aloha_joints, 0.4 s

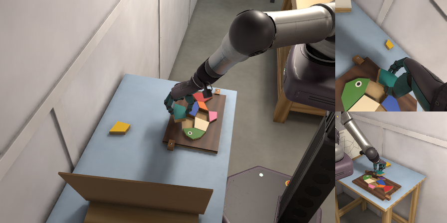R joints -54 79 -41 116 -24 -49 61, 472 126 73, 0 1 -100, 95 31 0, 43, tips 15 19 124, 23 75 125, 6 77 125, -10 43 56, -22 41 51. Torso joints 881. Base. Camera 204 923 909, 26 -66 -71, -92 -38 1
[-0.947, 1.379, -0.715, 2.022, -0.418, -0.852, 1.060, 0.44, 0.015, 0.019, 0.124, 0.023, 0.075, 0.125, 0.006, 0.077, 0.125, -0.010, 0.043, 0.056, -0.022, 0.041, 0.051, 0.881, 0.000, 0.000, 0.000]

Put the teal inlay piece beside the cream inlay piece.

[-1.022, 1.425, -0.649, 2.090, -0.218, -0.829, 1.064, 0.29, 0.015, 0.035, 0.121, 0.023, 0.067, 0.124, 0.006, 0.067, 0.123, -0.011, 0.043, 0.056, -0.021, 0.041, 0.051, 0.881, 0.000, 0.000, 0.000]
